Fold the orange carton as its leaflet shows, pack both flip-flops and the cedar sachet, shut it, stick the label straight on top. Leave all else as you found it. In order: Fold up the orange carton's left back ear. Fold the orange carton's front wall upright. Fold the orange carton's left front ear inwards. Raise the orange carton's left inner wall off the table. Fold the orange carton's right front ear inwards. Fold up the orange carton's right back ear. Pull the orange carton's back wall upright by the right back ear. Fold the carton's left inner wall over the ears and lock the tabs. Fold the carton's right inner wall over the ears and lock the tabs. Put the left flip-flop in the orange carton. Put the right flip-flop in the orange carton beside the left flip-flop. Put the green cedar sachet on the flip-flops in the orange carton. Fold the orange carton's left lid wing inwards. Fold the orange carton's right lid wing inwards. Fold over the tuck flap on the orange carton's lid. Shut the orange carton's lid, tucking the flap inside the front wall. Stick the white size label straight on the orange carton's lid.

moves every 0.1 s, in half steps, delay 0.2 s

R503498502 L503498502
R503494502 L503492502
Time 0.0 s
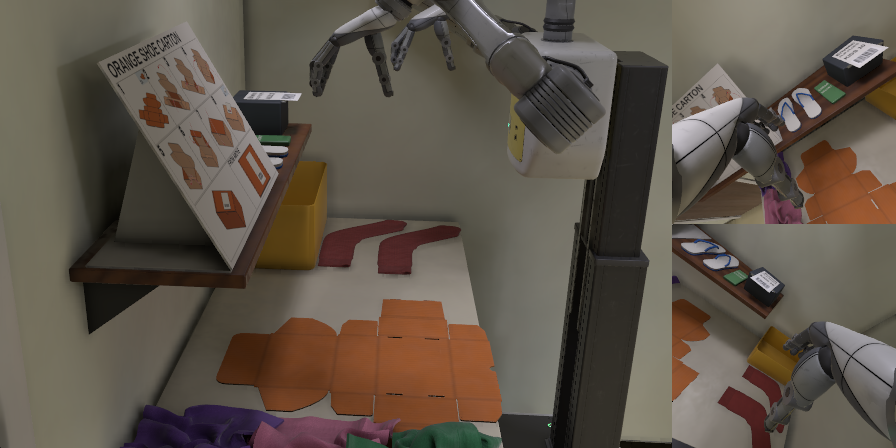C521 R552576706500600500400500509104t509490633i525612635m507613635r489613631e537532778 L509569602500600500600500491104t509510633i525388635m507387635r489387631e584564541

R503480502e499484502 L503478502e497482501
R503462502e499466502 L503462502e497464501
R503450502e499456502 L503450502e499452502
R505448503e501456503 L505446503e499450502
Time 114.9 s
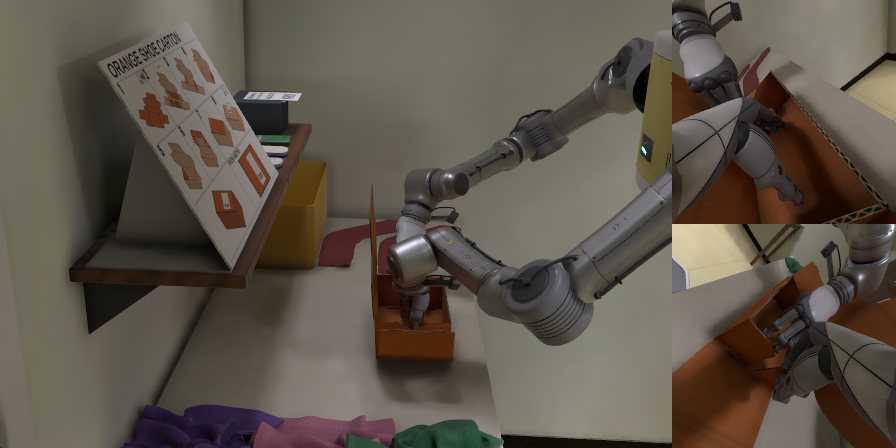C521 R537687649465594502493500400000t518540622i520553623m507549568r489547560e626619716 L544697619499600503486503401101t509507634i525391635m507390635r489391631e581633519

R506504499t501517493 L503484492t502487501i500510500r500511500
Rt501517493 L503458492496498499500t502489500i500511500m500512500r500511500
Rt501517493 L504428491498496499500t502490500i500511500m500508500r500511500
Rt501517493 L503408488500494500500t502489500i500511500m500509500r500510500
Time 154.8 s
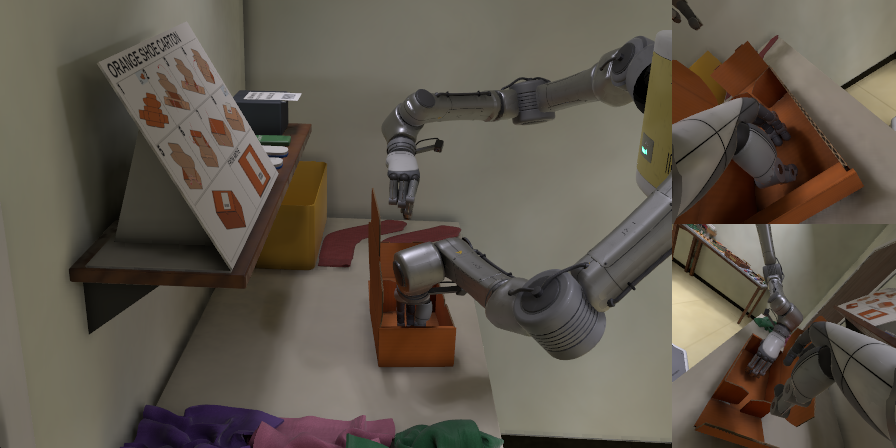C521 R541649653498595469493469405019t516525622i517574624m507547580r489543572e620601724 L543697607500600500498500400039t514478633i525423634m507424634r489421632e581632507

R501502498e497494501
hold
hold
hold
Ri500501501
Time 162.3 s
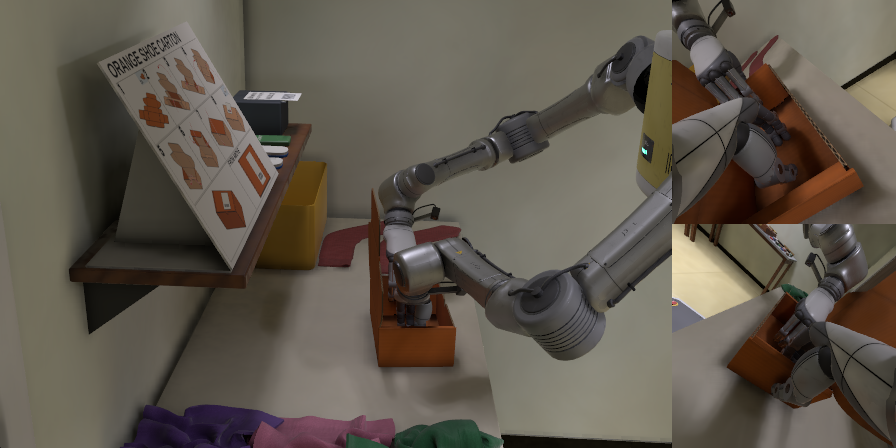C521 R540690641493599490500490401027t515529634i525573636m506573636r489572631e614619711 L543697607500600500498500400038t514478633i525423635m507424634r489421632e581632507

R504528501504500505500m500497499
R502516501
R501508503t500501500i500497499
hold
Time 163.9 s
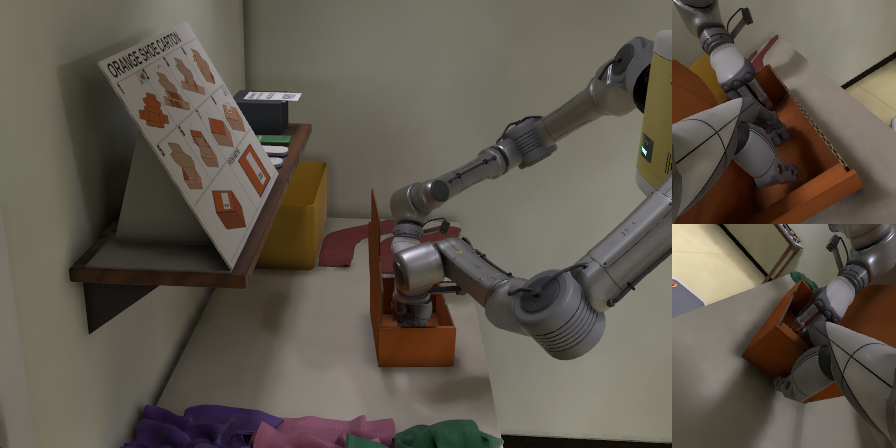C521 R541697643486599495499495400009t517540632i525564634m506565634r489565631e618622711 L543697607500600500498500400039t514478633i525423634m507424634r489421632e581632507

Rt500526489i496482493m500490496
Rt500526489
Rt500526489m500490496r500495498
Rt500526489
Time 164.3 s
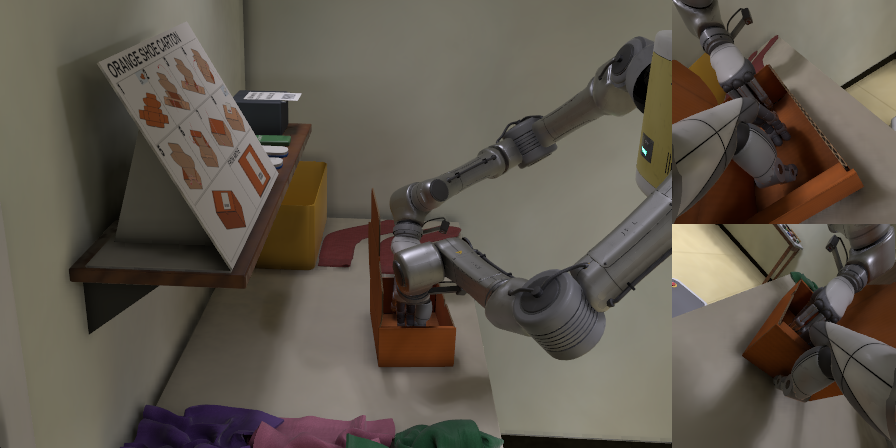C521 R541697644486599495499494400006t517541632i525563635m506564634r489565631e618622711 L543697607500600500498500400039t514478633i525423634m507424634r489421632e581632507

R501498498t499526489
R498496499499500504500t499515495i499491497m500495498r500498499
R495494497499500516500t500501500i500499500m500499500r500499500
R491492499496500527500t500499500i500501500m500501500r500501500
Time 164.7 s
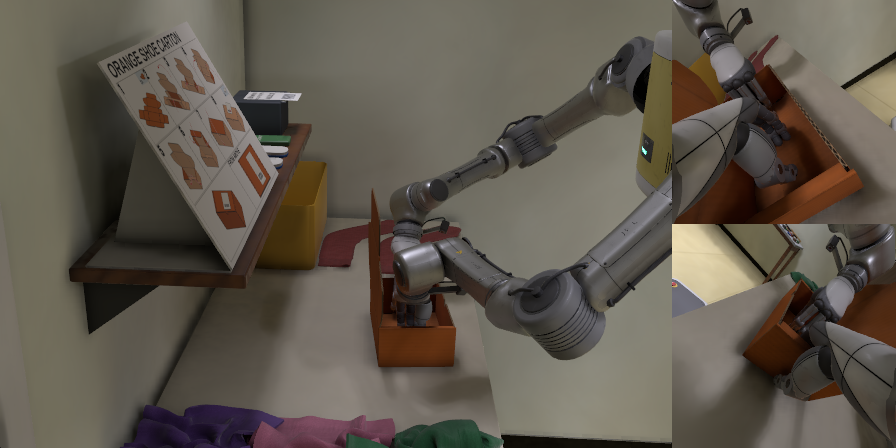C521 R541697644486599495499495400004t517542633i524562635m507563635r489564630e618622711 L543697607500600500498500400039t514478633i525423634m507424634r489421632e581632507

R487490498496500534500
R484490499495500535500t500500499i500500499m500501499r500501500
R488492499495500535500t500500499i500500499r500501500
R490494500497498537500m499501499
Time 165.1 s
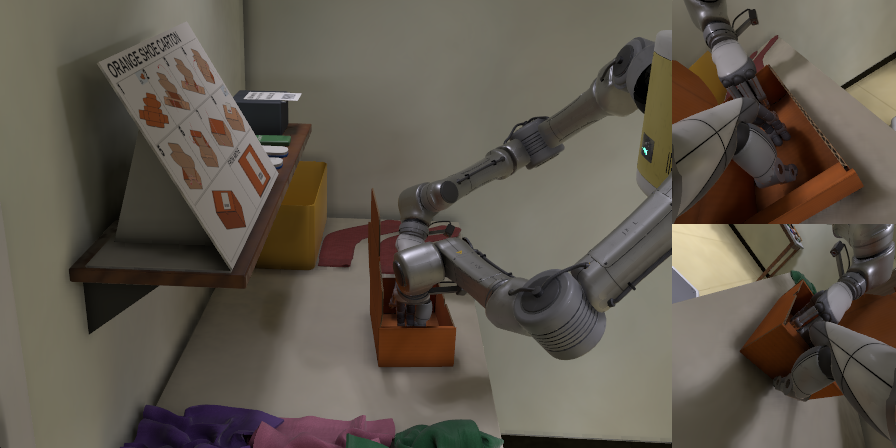C521 R540696643471595493501493400009t517539633i524564635m507565635r489565631e623623712 L543697607500600500498500400039t514478633i525423635m507424634r489421632e581632507

R493496500497498537500
R494498501495498535500
R494500501495498533500i499498500m500499500
R494502501498500525500t499496501i500501500m500502500
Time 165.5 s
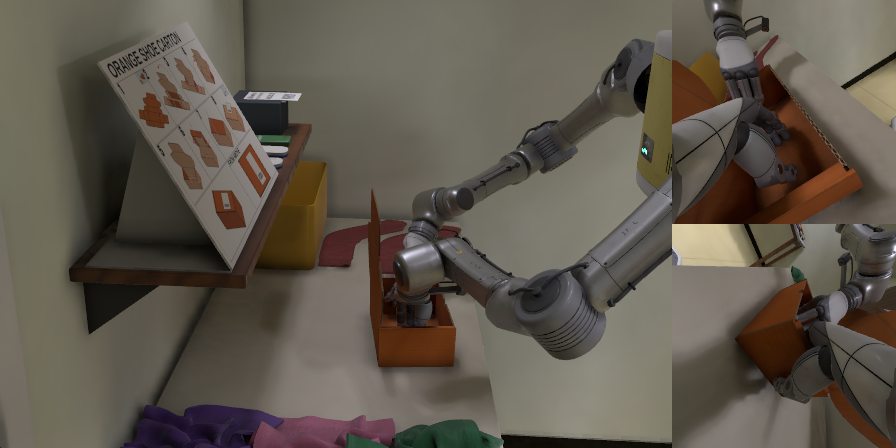C521 R536694643447585491504491400011t517539633i524566635m506567634r489566631e632626713 L543697607500600500498500400039t514478633i525423635m507424634r489421632e581632507

R496506499498500513500t499500500i501499499m501501500r500497500
R498512499t500503500i501497499m500499500r500496500
R500518500t500507499i500495499m500498500
R502524501t500508498i499495499m500498500r500499500
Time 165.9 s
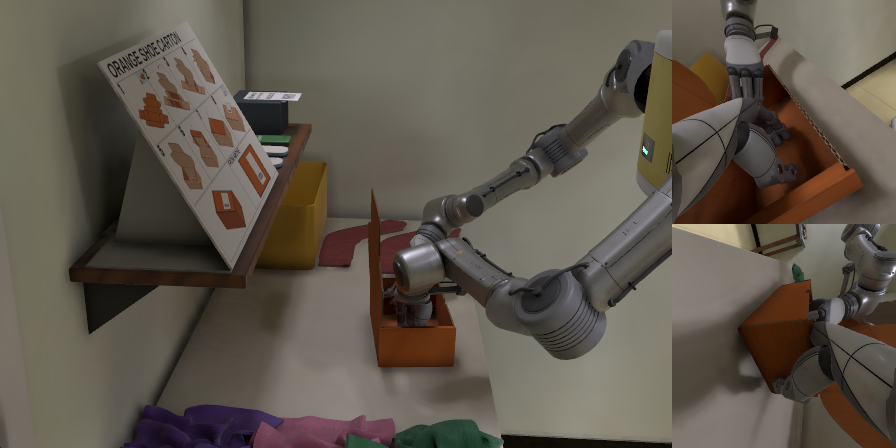C521 R535693643434574489506490401014t516537633i524567635m506568634r489566631e637627713 L543697607500600500498500400038t514478633i525423635m507424634r489421632e581632507

R502530501t500505499i500498500r500499500
R502534501t500503499
R502538501t500501500i500501500
R501542503t499500500i500501500m500501500 Lt500492500i500504500
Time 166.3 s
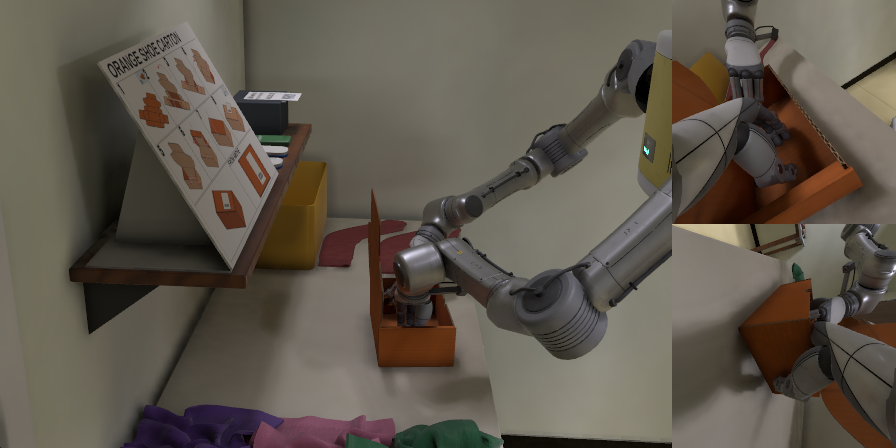C521 R535693643434575489505490401009t517539633i524563634m506566634r489564631e636627712 L543697607500600500498500400038t514477633i525422635m507424634r489421632e581632507

R499544502t499499500i500502500
R499546502m500501501 Lt500493500
Ri500501501 Lt500495500i500504500m500500501
Rt500499501 Lt500497500i500503500m500499501
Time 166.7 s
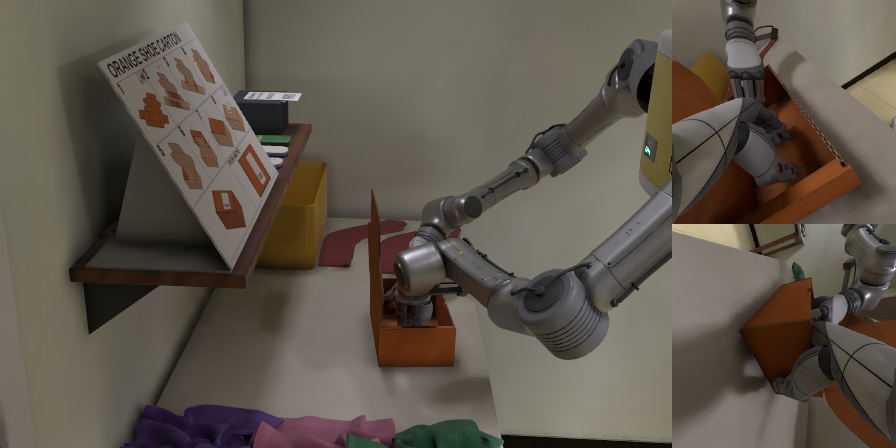C521 R535694643437577490504490401011t516538634i524564634m506566634r489564631e635627712 L543697607499600500498500400037t514476634i525421635m507424634r489421632e581632507

Rt500498501i500501501r500504500 Lt500498500
Ri500501500 Lt500499500i500502500m500499500
Rt499496500i500504500m500503500r500506500
R492506504498500499500t500499500i501500500m500499500r500499500 L492504504498500499500t500500501i500501500m500499500
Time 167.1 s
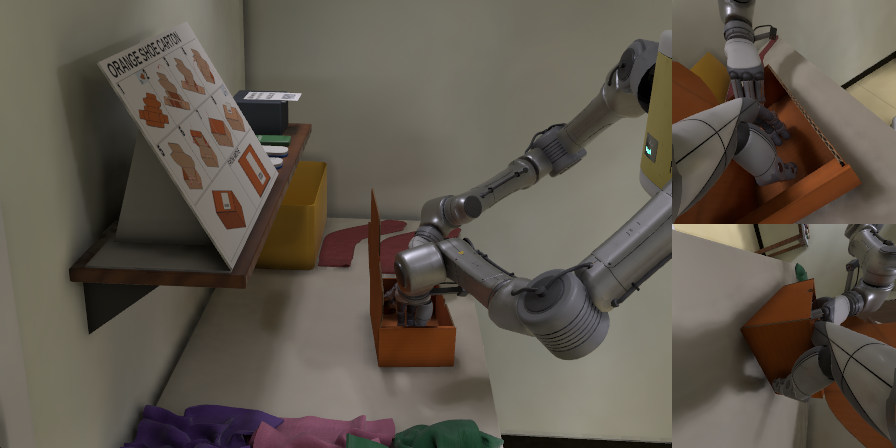C521 R535694643436577491506493400014t516536634i525566636m506567635r489565631e634627712 L543697607499600500498500400038t514476634i525421635m507423635r489421632e581632507

R493506503498500499500t500501500i500499500r500498500
R491506499 L495506504
Rt500501500i500498500m500498500 Lt500499500
L509506494502500501500
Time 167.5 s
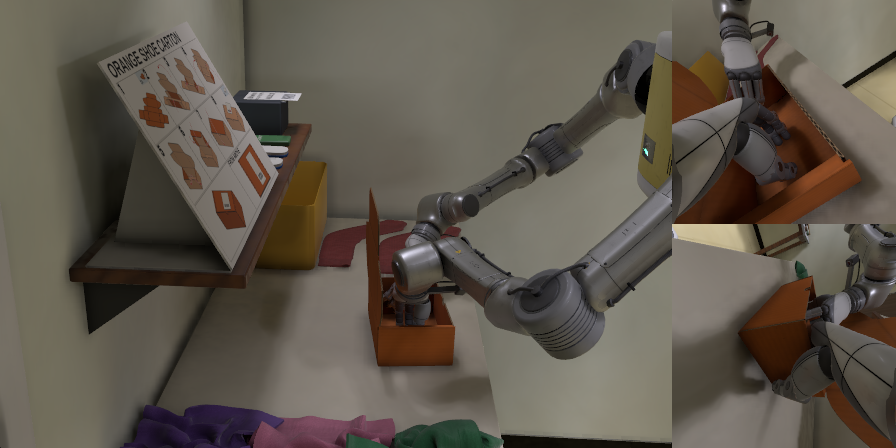C521 R533695644440579491505493400015t516535634i525567636m506567636r489566631e633627713 L541697608500600499498499400038t514476634i525422635m507422635r489421632e580632508

Rt500501500r500499500
R506504499498498506500t501504500m500495500r500496500 L502510497502498501500t500501500
R504502501497498508500t501505500m500494500r500495500 L504514498
R504500501496498509500t500502499i499497499m500499499r500494500 L504518498502496501500
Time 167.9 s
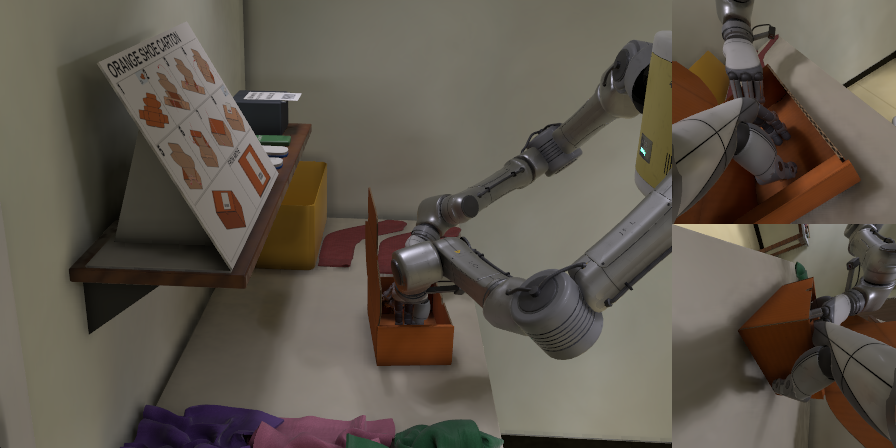C521 R534694644438578491506493400014t516535634i525566636m506566636r489566631e634627713 L542697608500600500498500400037t514475634i525422635m507422635r489421632e581632507

R504498501496498509500t501510497i499494498m500498498r500497499 L504524498501494498500
R505496503498496511500t502517494i499490497m500497497r500497499 L507530497501494498500
R505496503496496509500t502520493i499490497m500495498r500496498 L507534497503494499500
Rt501518493i499493497 Lt500498500i500499500
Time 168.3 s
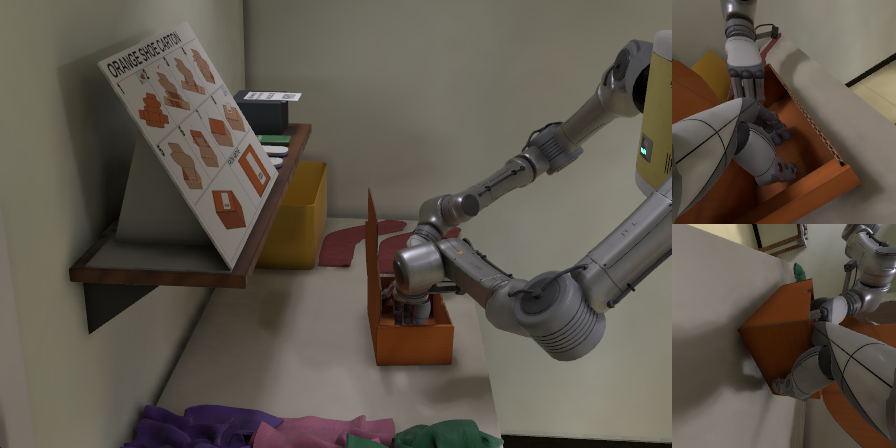C521 R534693644435575489507491401010t516537634i525563635m506563635r489562632e635626713 L542697608499600500501500400037t514476634i525423635m507422635r489421632e582632508

Rt501518493i498492497m500496498r500496498 Lt500495500i499500500
Rt501518493 Lt500493500i499502500m500501500
Rt501518493m499496498 Lt501491499i499503500m500502500
Rt501517494 Lt501490499
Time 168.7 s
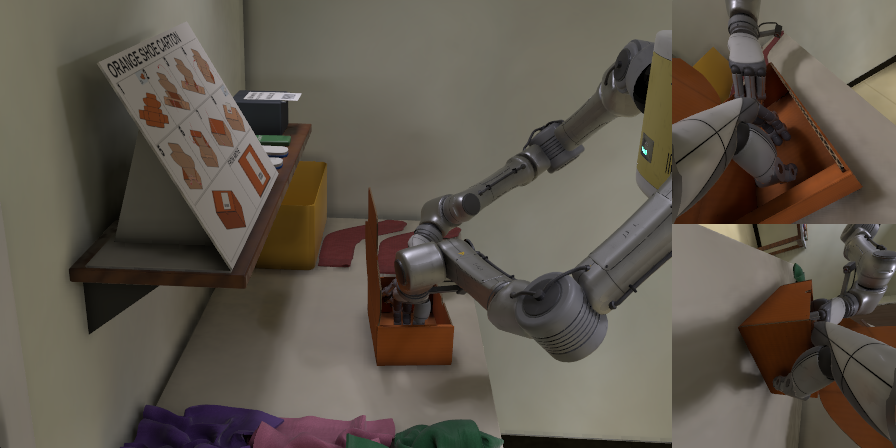C521 R534693645433573488507491401005t517540634i524560634m507561634r489562631e635625714 L542697608499600500503500400038t514477633i525424634m507422635r489421632e582633508

R504502498t501516495i499493498 Lt501491499
R506506499t501515495i500494498m500497499r500497499 Lt500492499i500502500
R506512499t501515495i500495498 L508534496t500493500m500499500
R506518499t500514495 L508534496501498498500t500494500i500501500
R506522499t500514495 Lt500494500
R506528499t501514495r500498499 Lt500495500
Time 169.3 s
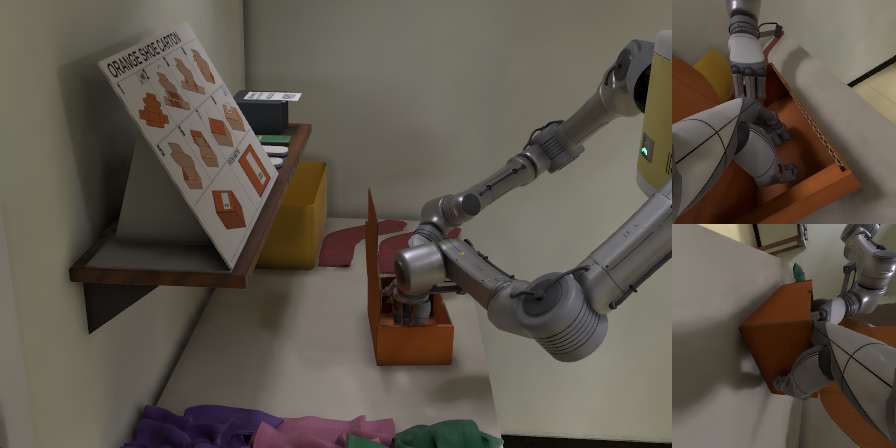C521 R534693644433573488507491401005t517539634i525560634m506561634r489562631e635625714 L542697608499600500503500400037t514477633i525424635m507424635r489421632e582633508

R507534500t501514495
R507538500t501514495 Lt500494500
R507540500t501514495 Lt500494500
R507544500498496506500t501514495 Lt500494500
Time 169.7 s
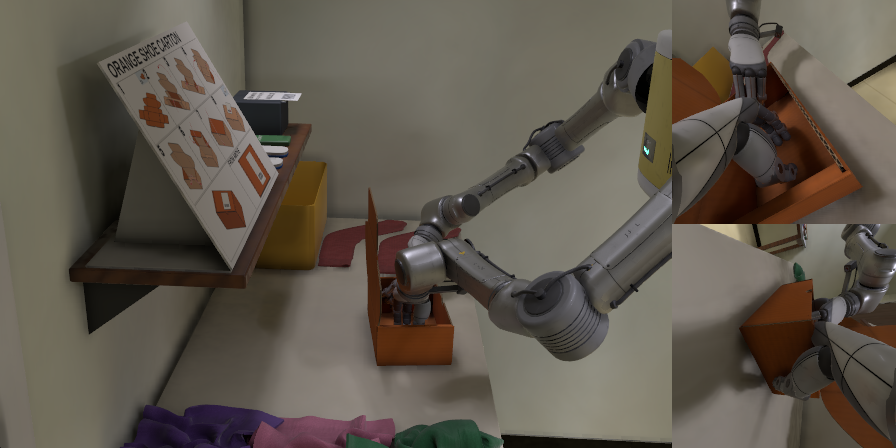C521 R534694644433573489507490401005t517539634i525560634m506561634r488562631e634625714 L542697608499600500503500400038t514477633i525423634m507423635r489421632e582633508

Rt501514496 Lt500494500
Rt501514496 Lt500495500
Rt501514496
Rt501514496 Lt500496500
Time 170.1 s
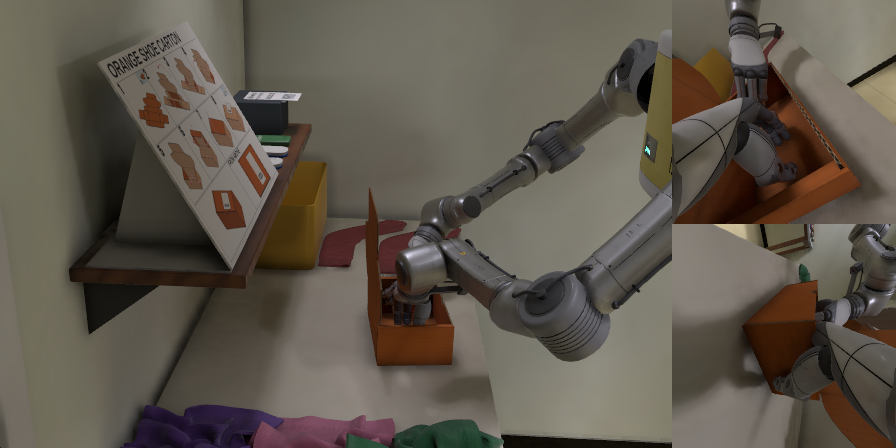C521 R534694644432573490509495401005t517539634i525560634m506561634r488561631e634626713 L542697608498600500503500400037t514476633i525422635m507423635r489421632e582633508

Rt501512497i499496499m500498500 Lt500496500
R508534503t500505499i500498500m500499500r500499500
R508524503t500500499i500501500m500501500r500501500 Lt500497500
R507518500t500499500
R507514500m500501500r500501500 Lt500496500
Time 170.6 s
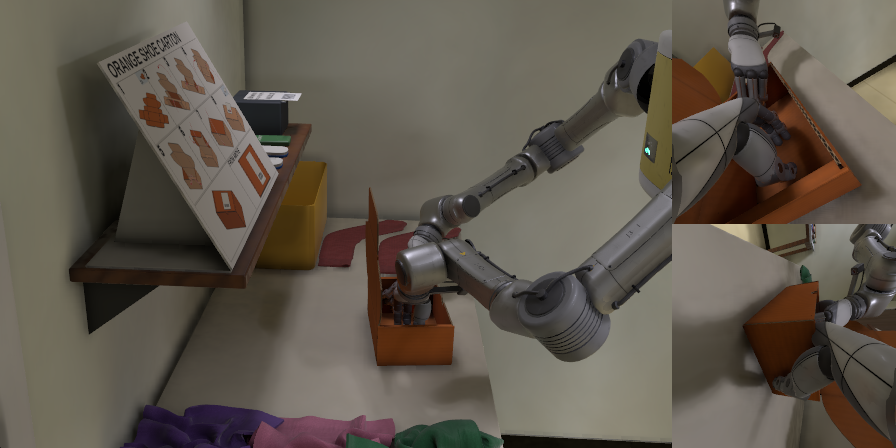C521 R534694644433573490510496401005t517539634i525560635m506561635r488561631e633625714 L542697608498600500503500400037t514476633i525422635m507423635r489421632e582633508

R508510498t500499500i500501500m500501500r500501500 Lt500494500i499503500
R506502499t500498500i500502500m500502500r500502500 Lt500492499
R504494498t499494500i500507500m500507500r500505499 Lt500491499m500501500
R505486496t499492500i500509500m500509500r500510500 Lt501491499
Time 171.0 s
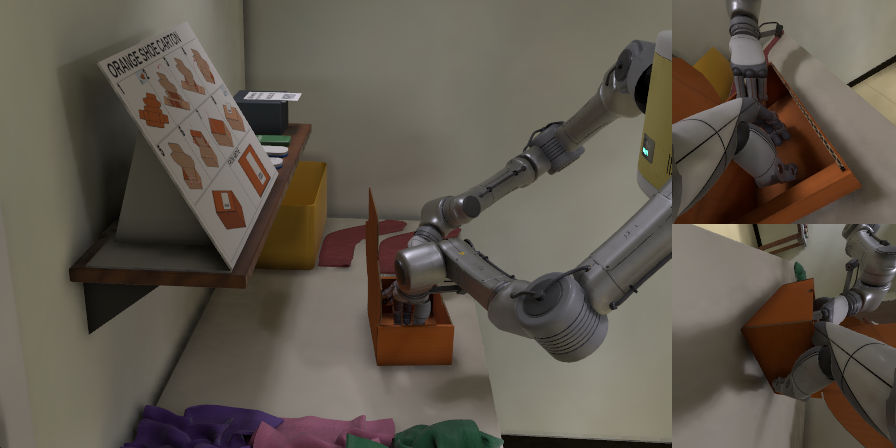C521 R534694644434574489506491401009t516537634i525562635m506562635r488563631e635626714 L542697608499600500503500400038t514477633i525423634m507423635r489421632e582633508

R508474496498496499500i500508501 L508526496t501491499
R508462496500496490500 L508516496
R508452496500498483500m500502501 L508502496t500492499m500499500
R511446495500500478500 L506488494t500494500
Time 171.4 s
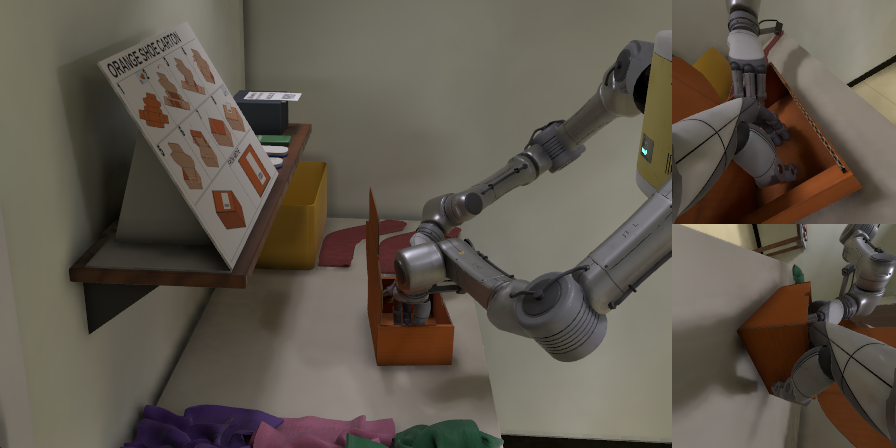C521 R535691644433573488508490401024t515530634i525570635m506571635r488572631e636625715 L542697608499600500503500400037t514477633i525424634m507424634r489421632e582633508

R515442496500500471500 L507460493t499500501i501500501
R519440496502500465500 L508430491t499507502i501496501m500498501
R519442496501500462500 L509410490
R517448497500500464500 L511404488
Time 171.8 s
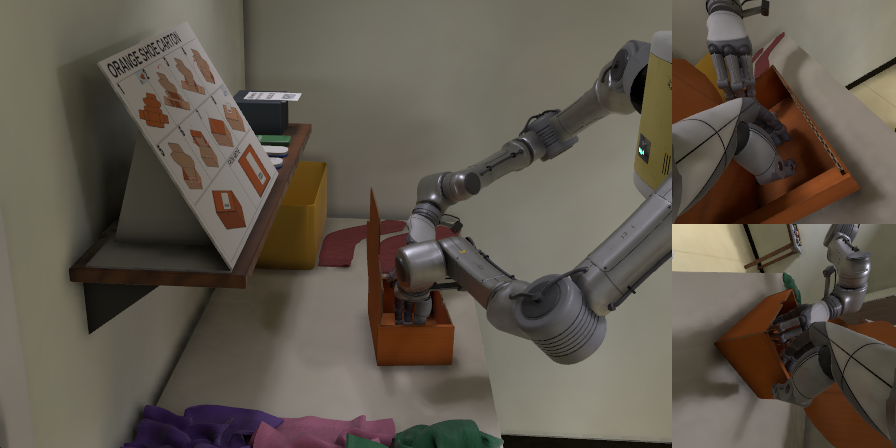C521 R537679644448585487506489401027t515529634i525572636m506573636r488573631e631615720 L543692608500600501503501400032t515471633i525425635m507423635r489421632e581632504

R510466500500500476500 L512416479500494500500t500502500
L510452482
L507486490499496497500
hold
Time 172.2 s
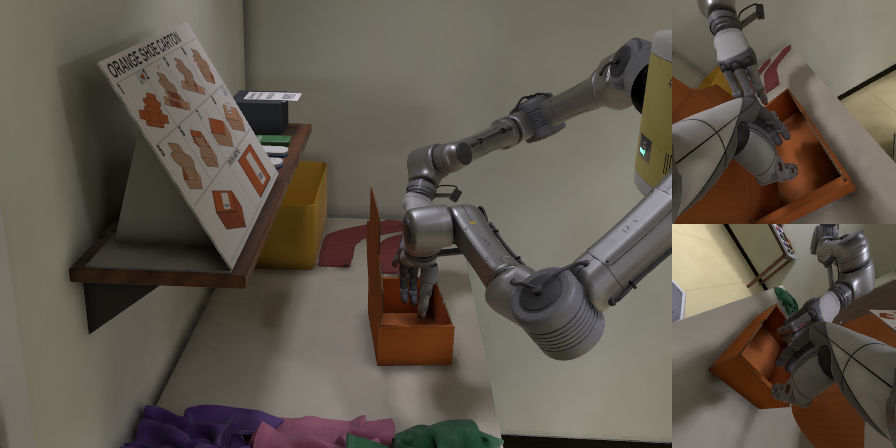C521 R541671644467593488504488401027t515529634i525572636m506573636r488573631e625609722 L544674604499600501506501400040t514477634i525421635m507422635r489421632e579627498

R501500498 L501500498500500500500
hold
hold
R499494497501500498500 L504482491498496499500
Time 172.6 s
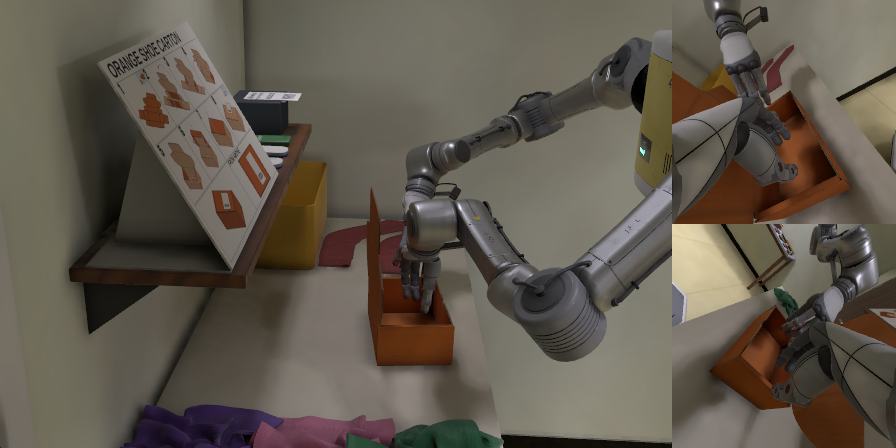C521 R541671644467594488504488401027t515529634i525572636m506573636r488573631e625609722 L545673604500600501507501400040t514477634i525421635m507422635r489421632e579627498

R498492499502500494500 L507468478498490499500
L515468460496480499500
L523480441496470499500
L528486430497464498500
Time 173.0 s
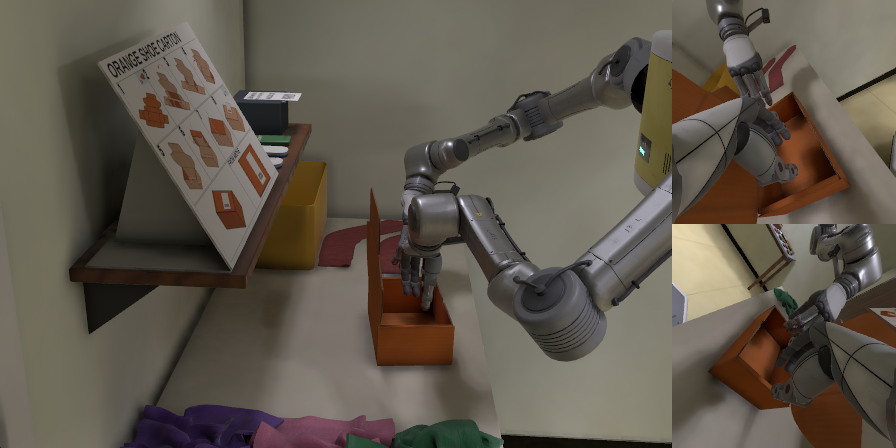C521 R540670644469594488504489401027t515529634i525572636m506573636r488573631e624608722 L545670602500600500510500400040t514477634i525421635m507422635r489421632e579627496

L529486428497464498500
L530486431494464498500
L527486431494464498500
L527488431495464497500
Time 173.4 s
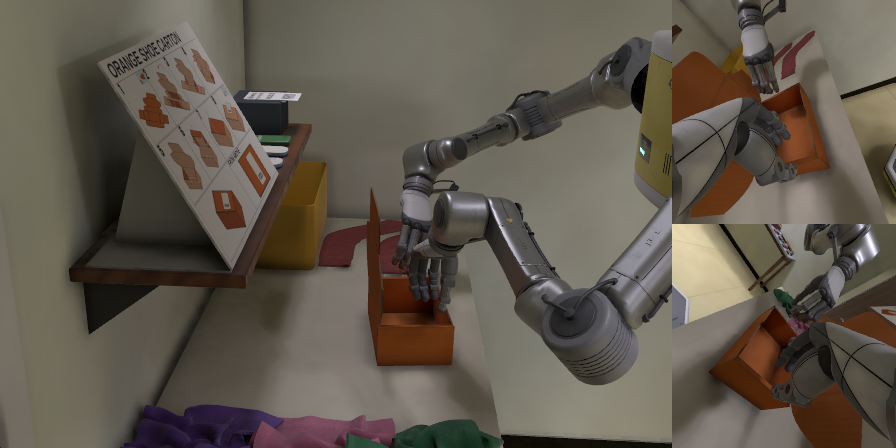C521 R541670644469594488504489401027t515529634i525572636m506573636r488573631e624608722 L550666589501600498533497406040t514477634i525421635m507422635r489421632e588630486

L527488431495464497500
L525488435494468498500
L524488444494472498500
L515494467497484498500
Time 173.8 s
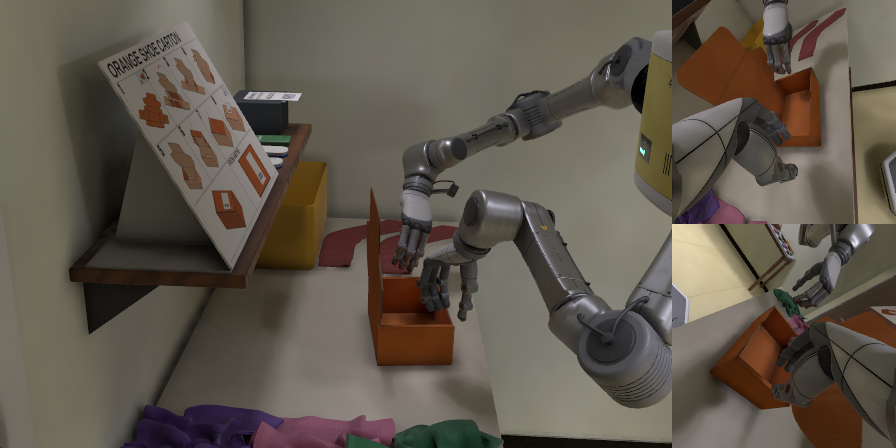C521 R540670644469594488504489401027t515529634i525572636m506573636r488573631e624608722 L555663575504600495556494418040t514477634i525421635m507422635r489421632e597633476

L506498487498494499500
hold
hold
L501500498
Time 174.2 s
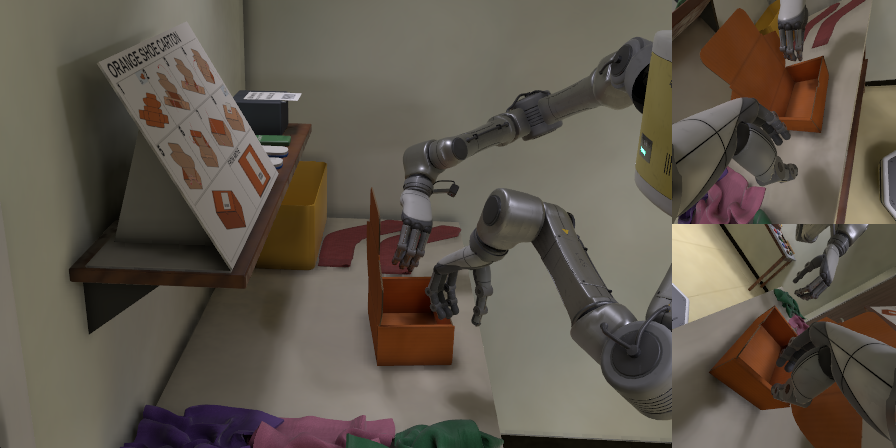C521 R541670644469594488504489401027t515529634i525572636m506573636r488573631e624608722 L558662567506600494567492426040t514477634i525421635m507422635r489421632e602634472

hold
R504496498
R505496496
hold
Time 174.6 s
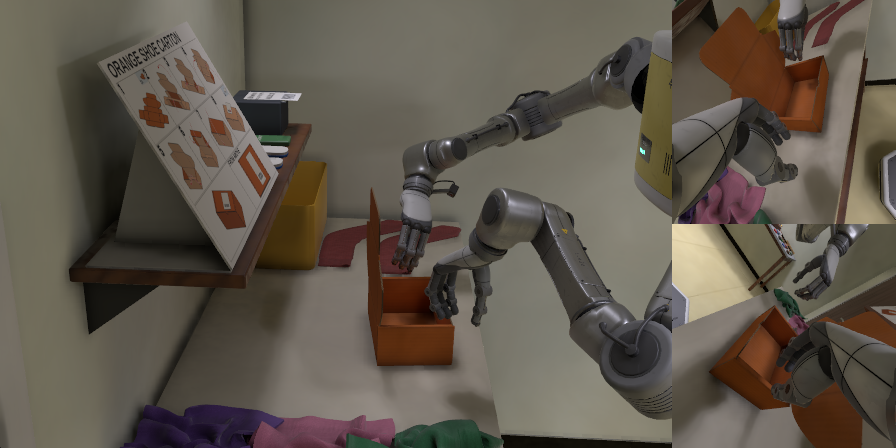C521 R540670644469594488504489401027t515529634i525572636m506573636r488573631e624608722 L558662567506600494566491426040t514477634i525421635m507422635r489421632e602634472

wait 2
Rt500499500i500502500
Rt499492502i499511502m500493496r500496498
Rt496479502i496524502m499477476r500481486
Rt495470500i496532500m500475458r500469463
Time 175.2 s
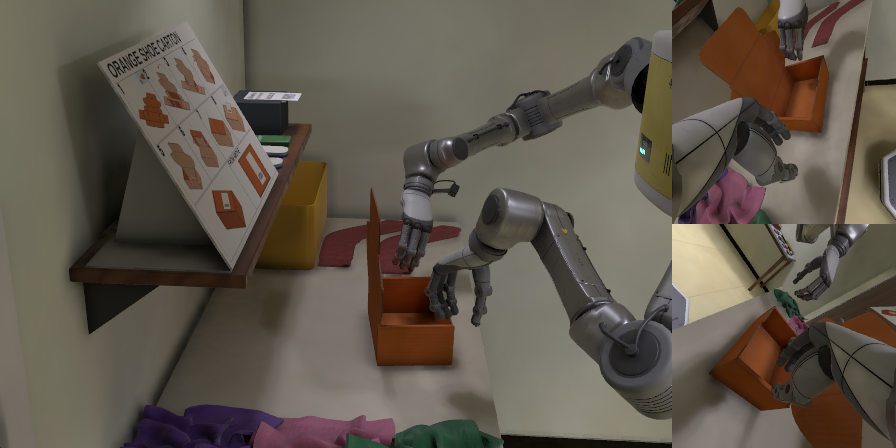C521 R541670644469594488504489401030t515527634i525575636m506571635r488572631e624608722 L558662567506600493566491426040t514477634i525421635m507422635r489421632e602634472

Rt495470497i493527497m500485455r500476451
Rt497480497i495516497m501496474r501491458
Ri496507498m501499489
Rm500500494r501501492
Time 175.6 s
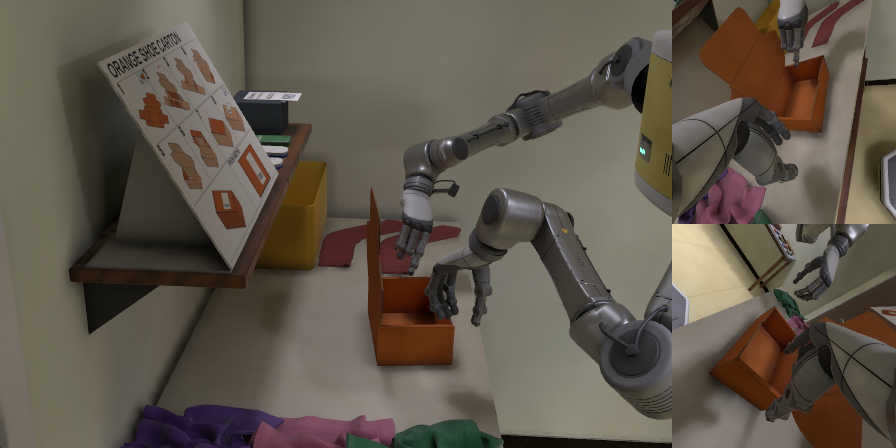C521 R541670644469594488504489401065t510496634i519608636m506547589r488542586e624608722 L558662567506600493566491426040t514477634i525421635m507422635r489421632e602634472

Rr500500497
R502488497t501505501i500497501m500501497
R503466495501500503500t501509501i500493501
R504442493502500504500t502511500i500490501
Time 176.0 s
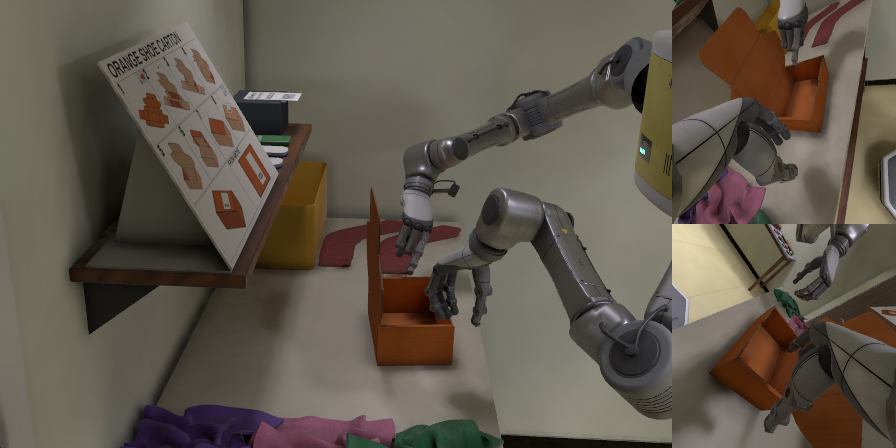C521 R541670644470595488504489401073t509490633i516612634m506547580r489543572e624608722 L558662567506600493566491426040t514477634i525421635m507422635r489421632e602634472

R505422489502500504500t502510500i500490500
R500410486502500504500t502510500i500490500
R495402482504500505500t502510500i500490500
R490396479504500505500t502510500i500489500
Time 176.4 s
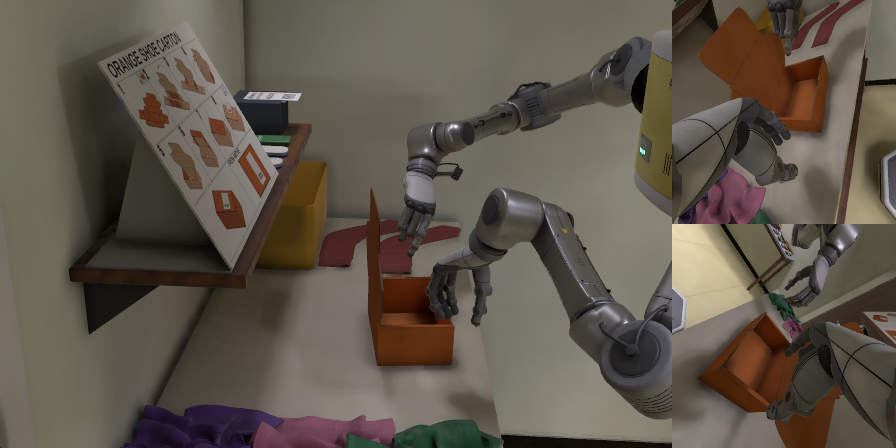C521 R541657642467594489504490401054t511503634i516600635m507547580r489543571e624603724 L558662567506600493566491426040t514477634i525421635m507422635r489421632e602634472

R487394479503500507500t502511500i500489500
R487394479503498507500t502510500i500489500
R487396477504498505500t502509500i500489500
R484398474502500504500t501508500i500489500
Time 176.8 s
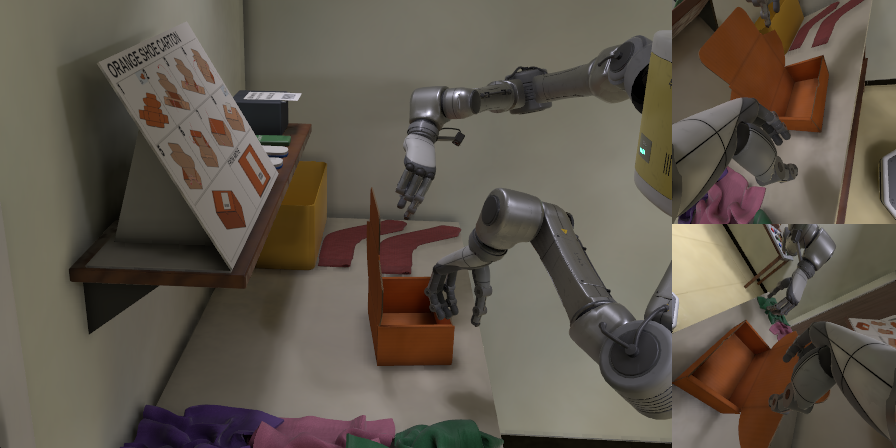C521 R538636639463593492504493400035t513516634i516586636m507547580r489543571e619594726 L558662567506600493566491426040t514477634i525421635m507422635r489421632e602634472

R479398471501500506500t501507500i500489500
R475398469501498506500t501507500i500494500
R475400469504498505500t501508500i500494499
R471404468504500505500t500504499i500493498
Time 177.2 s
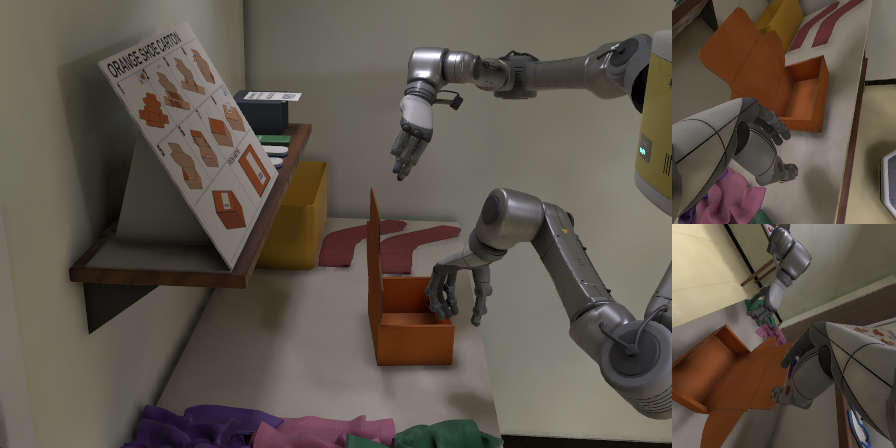C521 R533612633459591494505495400017t515526634i517572636m507547580r489543571e608584724 L558662567506600493566491426040t514477634i525421635m507422635r489421632e602634473

R462414470t500499500i500499500
R450426471501500503500t500500501i500500501
R436442474502500504500t500502500i500499500
R423456472t501514497i502486496m500500498r500501498
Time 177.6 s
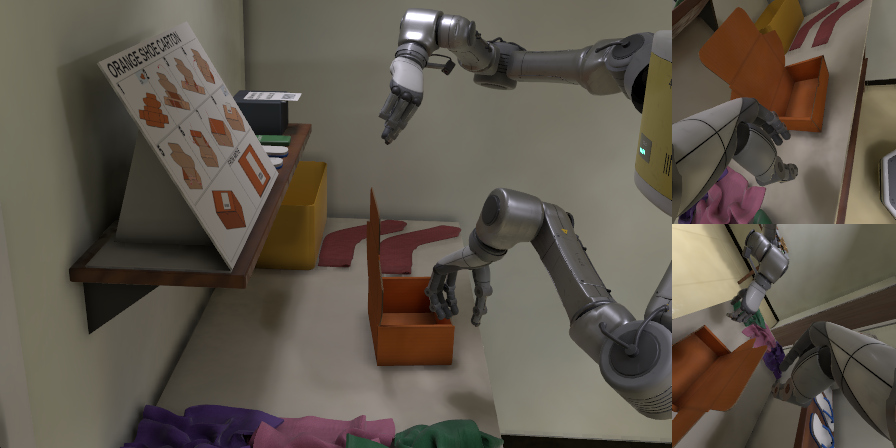C521 R526596628457590495505497400012t515530634i517569635m507547580r489543571e598578719 L558662567506600493566491426040t514477634i525421635m507422635r489421632e602634473

R411468471499500504500t500502500i499500500m500500501r501500500
R405476472499500504500t500504499i500498499m500499500r500500499
R401480474502500504500t499495501i499508502m500500501r500500501
R401480474502500504500
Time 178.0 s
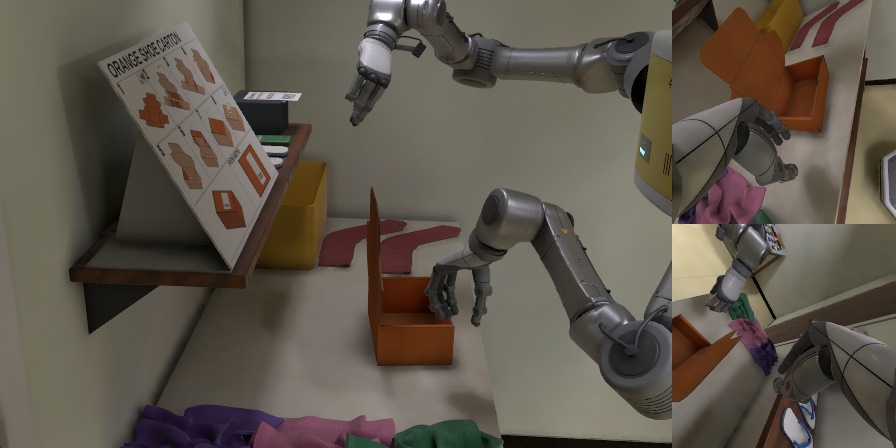C521 R506587622456590496506498400004t516535633i517565634m507547580r490543571e581574706 L558662567506600493566491426040t514477634i525421635m507422635r489421632e602634473

R400480473t499497501r500500501
R400482473
R400484476501500506500
R406492478
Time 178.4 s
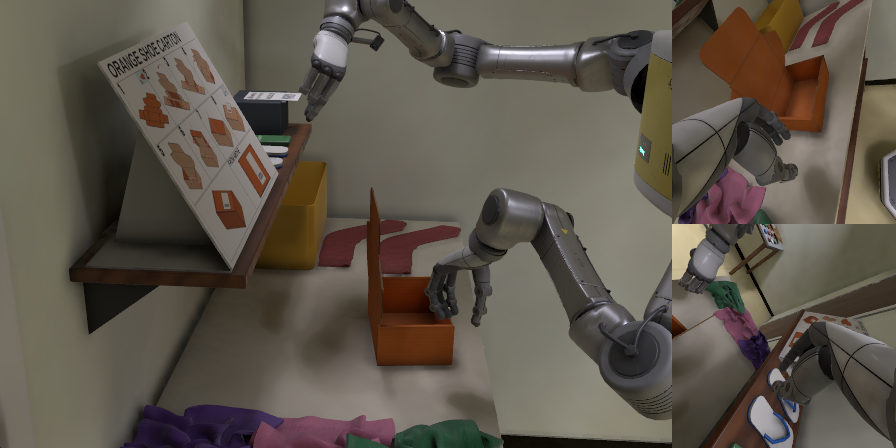C521 R487583617455589496506499400009t516533634i517568635m507547580r489544571e571571694 L558662567506600493566491426040t514477634i525421635m507422635r489421632e602634473

R416502482
R428514485502502504500
R445526489
R463526494
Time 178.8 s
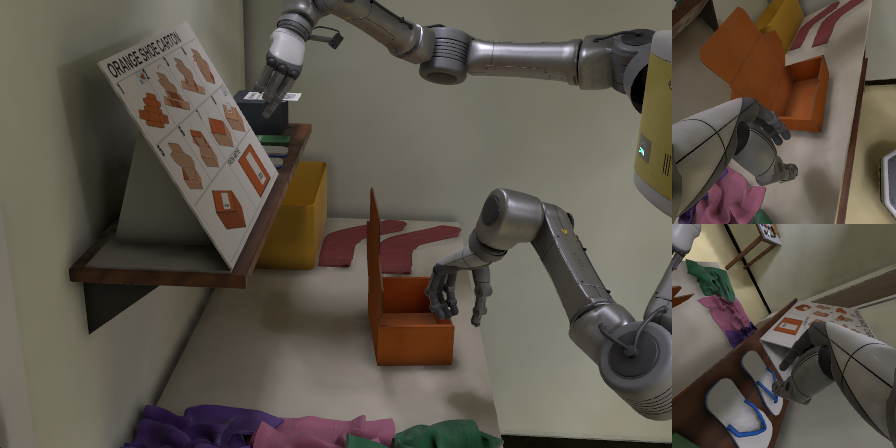C521 R468582613454589496507499400009t516533634i517568635m507547580r489544571e561566677 L558662567506600493566491426040t514477634i525421635m507422635r489421632e602634472

R484516499
hold
hold
hold
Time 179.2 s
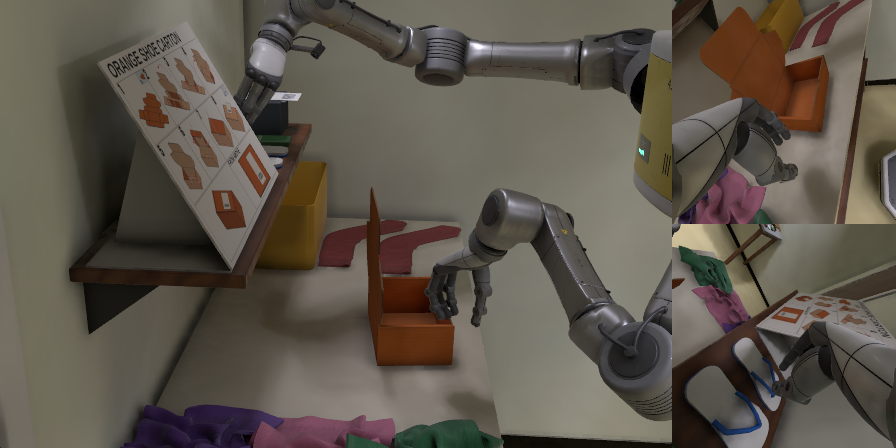C521 R461587611453588497506500400009t516533634i517568635m507547580r489544571e558565668 L558662567506600494566491426040t514477634i525421635m507422635r489421632e602634472

hold
hold
R502498501
R502498504
R503498502
